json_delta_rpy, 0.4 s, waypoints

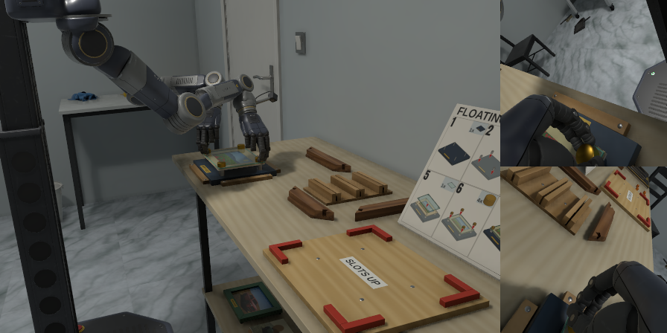R 553 -99 60, 0 -1 -100, 1 -100 1, 0, tips 29 52 116, 23 58 124, 6 61 124, -10 42 56, -22 42 51. L 428 89 60, -1 0 -100, 54 84 0, 14, tips 23 -34 123, 23 -62 124, 6 -64 125, -10 -42 56, -22 -42 51. Base. Camera 47 -1469 463, 31 91 -28, 94 -34 -5

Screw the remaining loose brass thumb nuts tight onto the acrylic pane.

{"right": {"position": {"x": -2.9, "y": 3.8, "z": -0.1}, "rotation": {"roll": 0.3, "pitch": 0.2, "yaw": 0.4}, "thumb": {"thumb_x": -10.1, "thumb_y": 8.4, "thumb_z": -3.7}, "index": {"index_x": -1.0, "index_y": -11.0, "index_z": -4.0}, "middle": {"middle_x": -0.2, "middle_y": -13.9, "middle_z": -5.7}, "ring": {"ring_x": -0.9, "ring_y": 0.7, "ring_z": -0.6}, "little": {"little_x": 0.1, "little_y": 0.7, "little_z": -0.7}}, "left": {"position": {"x": 0.0, "y": -0.6, "z": 1.0}, "rotation": {"roll": 0.4, "pitch": -0.2, "yaw": 25.4}, "grip": 0.21, "thumb": {"thumb_x": -0.4, "thumb_y": 3.8, "thumb_z": 0.2}, "index": {"index_x": 0.5, "index_y": -3.6, "index_z": 0.0}, "middle": {"middle_x": 0.1, "middle_y": -3.6, "middle_z": 0.4}, "ring": {"ring_x": -0.1, "ring_y": -0.2, "ring_z": -0.3}, "little": {"little_x": 0.3, "little_y": 0.0, "little_z": 0.0}}, "base": {"forward": -0.1, "left": 0.2, "turn_left": 0.0}}
